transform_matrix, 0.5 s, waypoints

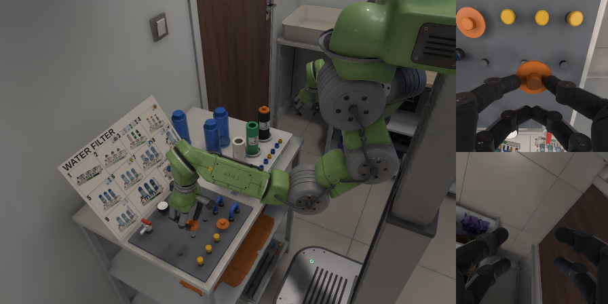R 344 -458 26, 17 -30 -94, 86 50 0, 47, tips 19 -32 147, 18 32 146, -18 32 147, -18 -32 147. L 435 330 113, 14 1 -99, 1 100 1, 23, tips 19 19 147, 18 -19 147, -18 -6 145, -18 5 145. Base. Camera -12 793 912, 40 -64 -66, -87 -49 -5
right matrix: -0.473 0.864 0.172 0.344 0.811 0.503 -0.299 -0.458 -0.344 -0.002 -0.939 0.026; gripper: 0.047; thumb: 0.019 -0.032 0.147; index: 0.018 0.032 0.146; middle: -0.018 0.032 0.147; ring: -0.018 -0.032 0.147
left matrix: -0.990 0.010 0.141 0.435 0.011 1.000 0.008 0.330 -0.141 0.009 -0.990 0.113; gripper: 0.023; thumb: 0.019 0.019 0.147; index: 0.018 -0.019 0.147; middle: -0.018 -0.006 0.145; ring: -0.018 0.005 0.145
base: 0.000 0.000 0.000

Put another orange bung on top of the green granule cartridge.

right matrix: -0.473 0.864 0.173 0.344 0.810 0.504 -0.299 -0.458 -0.345 -0.002 -0.939 0.025; ring: -0.018 -0.033 0.147
left matrix: -0.991 0.012 0.135 0.442 0.012 1.000 -0.001 0.154 -0.135 0.001 -0.991 0.188; gripper: 0.008; thumb: 0.019 0.008 0.142; index: 0.018 -0.002 0.140; middle: -0.018 0.007 0.139; ring: -0.018 -0.008 0.138
